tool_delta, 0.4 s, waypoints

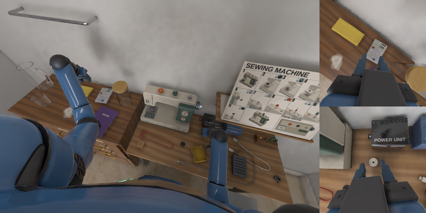R 321 789 364, 6 84 54, 99 0 -11, 46. L -471 528 595, -9 87 49, 98 0 18, 36. Base. Camera 886, 0 81 59, 100 0 0

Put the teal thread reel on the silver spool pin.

R483499559500499500500 L500500500 B500500500
